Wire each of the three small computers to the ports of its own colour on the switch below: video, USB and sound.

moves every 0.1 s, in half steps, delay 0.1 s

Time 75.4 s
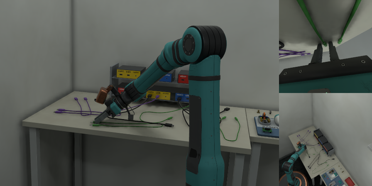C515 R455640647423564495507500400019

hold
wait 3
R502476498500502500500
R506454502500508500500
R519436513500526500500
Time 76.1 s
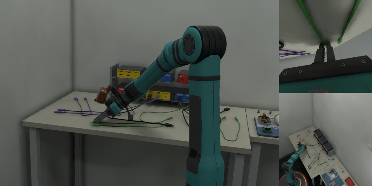C515 R455640647424564495506500400008

R535432528500546500500
R551436541502562500500
R564440552502572500500
R580446561502578500500
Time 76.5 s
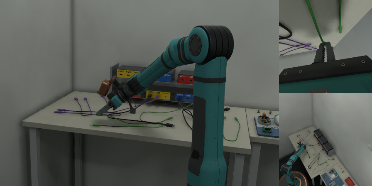C515 R459630650424564509488499401008

R596454571502580500500
R613464580502580499500
R625470586503580501500
R629474589503578501500
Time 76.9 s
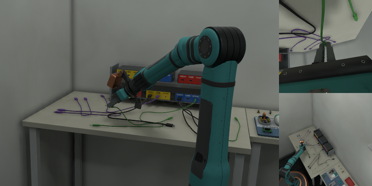C515 R472623661434565539449500414008

R630476585503576500500
R620480577503568500500
R607482569503562500500
R598484562503556500500
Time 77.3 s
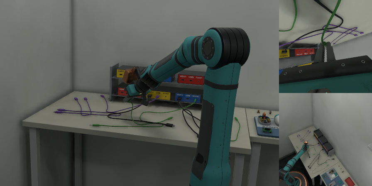C515 R491620674454564561419499441008

R593484558501552498500
R593486555501552498500
R591486555501550498500
R597486556503554499500
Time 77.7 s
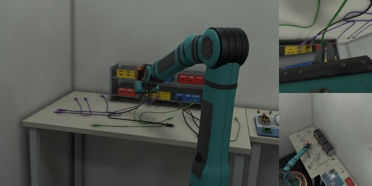C515 R506618683474564572406500466008

R608482565502560499500
R622482571502566498500
R624494582502566498500
R616510588502560498500
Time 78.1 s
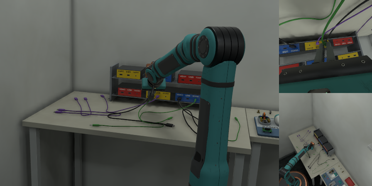C515 R521616693496564576400500495008

R589534587502542498500
R560552582502526498500
R537556569
R521548553
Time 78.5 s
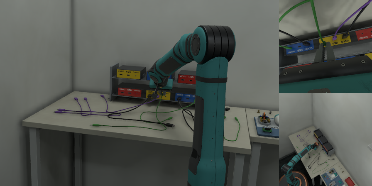C515 R536620706516564575402500521008

R511530530
hold
hold
hold
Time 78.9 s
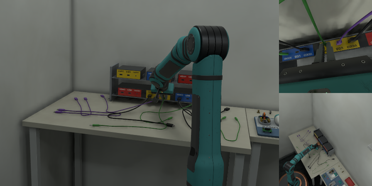C515 R539626713518564575403500523008

R502498500
hold
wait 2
R502496501498500500500
R503494505497500503500
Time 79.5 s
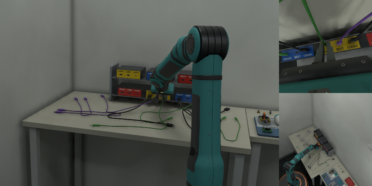C515 R539627713518564575403500523008

R504494509
R505494511
R503496512
R503496514
